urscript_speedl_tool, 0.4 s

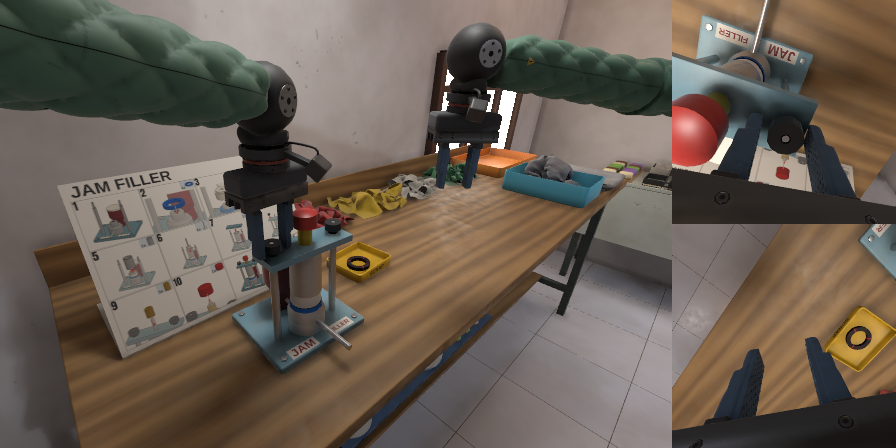R 221 182 593, 0 100 -1, -100 0 -6, 39. L -93 243 448, 0 100 0, -67 0 -74, 39. Base. Camera 443, 1 42 91, 100 -2 0

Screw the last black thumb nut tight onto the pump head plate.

speedl(in_tool([0.000, 0.000, 0.000, 0.00, 0.00, 0.00]), a=5) # right
rq_move(165) # right
speedl(in_tool([0.000, 0.000, -0.001, 0.01, -0.01, -2.04]), a=5) # left
rq_move(164) # left
set_base([0.000, 0.000, 0.000])
